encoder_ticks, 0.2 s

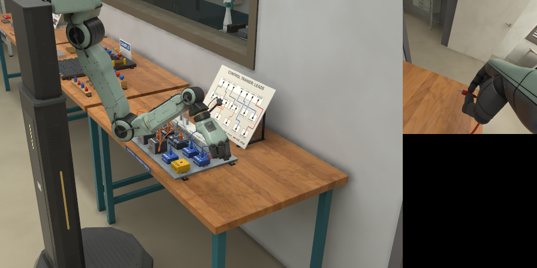R joints 54 17 111 -19 -91 41, 389 -501 168, 19 -7 -98, -14 -99 4, 0, tips 23 42 129, 25 66 131, 8 54 76, -13 51 67. Torso joints 616. Base. Camera -574 -1836 1078, 49 75 -44, 84 -54 1
2662,2240,3314,1832,1009,2515,0,23,42,129,25,66,131,8,54,76,-13,51,67,616,0,0,2048

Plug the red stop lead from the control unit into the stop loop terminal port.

2657,2204,3366,1841,1049,2434,0,26,55,123,27,53,124,8,54,76,-13,51,68,616,0,0,2048
